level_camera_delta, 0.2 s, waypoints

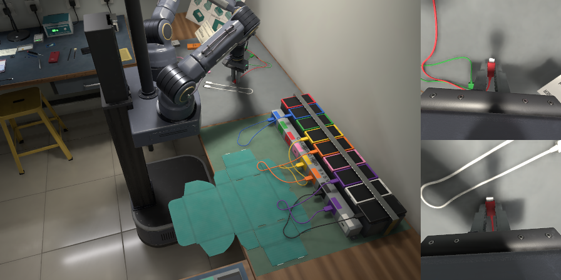R 113 985 1403, 0 100 0, -81 0 58, 15. L 130 937 1604, 0 100 -1, -80 0 60, 12. Base. Camera 998, -1 71 70, 100 2 0

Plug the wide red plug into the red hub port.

R500479500500500500485 L500488500500500500488 B500500500
